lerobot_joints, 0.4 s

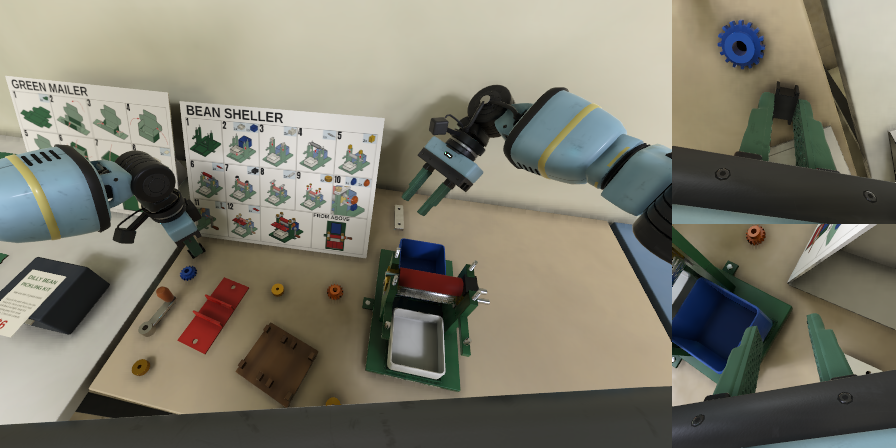R joints 102 34 -86 59 -55 88 -93, 563 -188 933, -32 58 -75, 90 44 -4, 40. L joints 108 44 -108 83 89 -69 -10, 552 301 826, 1 0 -100, 77 64 1, 18. Torso joints 440. Base. Head -3 50. Camera 172 -4 1346, 64 -3 -77, -5 -100 0
{"right_j1.pos": 102.4, "right_j2.pos": 33.9, "right_j3.pos": -86.1, "right_j4.pos": 59.3, "right_j5.pos": -54.9, "right_j6.pos": 87.8, "right_j7.pos": -93.0, "right_grip.pos": 36, "left_j1.pos": 108.2, "left_j2.pos": 43.9, "left_j3.pos": -107.6, "left_j4.pos": 83.2, "left_j5.pos": 88.6, "left_j6.pos": -68.6, "left_j7.pos": -10.4, "left_grip.pos": 17, "t1.pos": 439.6, "forward.pos": 0.0, "left.pos": 0.0, "turn_left.pos": 0.0, "pan.pos": -2.8, "tilt.pos": 50.4}

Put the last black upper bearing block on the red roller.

{"right_j1.pos": 105.0, "right_j2.pos": 30.7, "right_j3.pos": -89.9, "right_j4.pos": 60.5, "right_j5.pos": -67.9, "right_j6.pos": 88.4, "right_j7.pos": -108.9, "right_grip.pos": 36, "left_j1.pos": 108.2, "left_j2.pos": 43.9, "left_j3.pos": -107.6, "left_j4.pos": 83.2, "left_j5.pos": 88.7, "left_j6.pos": -68.6, "left_j7.pos": -10.5, "left_grip.pos": 0, "t1.pos": 439.5, "forward.pos": 0.2, "left.pos": 0.0, "turn_left.pos": 0.0, "pan.pos": -2.8, "tilt.pos": 50.4}
